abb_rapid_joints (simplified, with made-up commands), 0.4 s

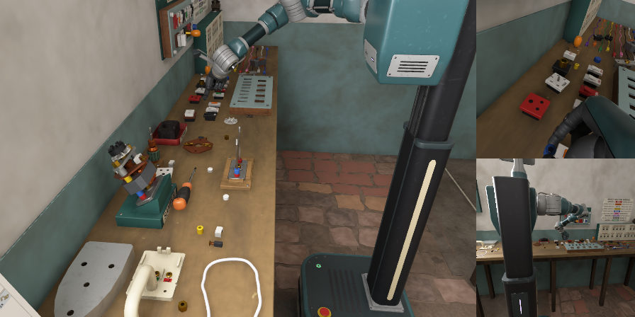R joints 84 52 -115 87 -137 72 -31, 613 -376 863, 38 3 -93, 7 -100 0, 2, tips 15 34 124, 17 58 125, 6 45 62, -10 43 56, -22 42 51. Torso joints 732. Base. Camera 352 962 1375, 8 -86 -51, -100 -10 0
MoveAbsJ [84.1,52.2,-115.1,87.0,-137.4,71.6,-31.2], v10, fine, tool0;
g_MoveTo 2.4;
Set_thumb [15.1,34.4,123.9];
Set_index [16.7,58.5,125.1];
Set_middle [6.5,45.1,62.5];
Set_ring [-10.1,42.6,55.8];
Set_little [-22.1,42.1,50.6];
Set_torso [732.4];
Set_base [0.0,0.0,0.0];

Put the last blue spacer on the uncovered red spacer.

MoveAbsJ [87.5,52.0,-116.5,104.1,-141.0,78.8,-27.7], v300, fine, tool0;
g_MoveTo 0.0;
Set_thumb [16.2,43.9,121.1];
Set_index [17.9,48.9,122.0];
Set_middle [6.4,44.3,63.0];
Set_ring [-10.6,42.1,56.4];
Set_little [-21.5,42.2,51.3];
Set_torso [734.8];
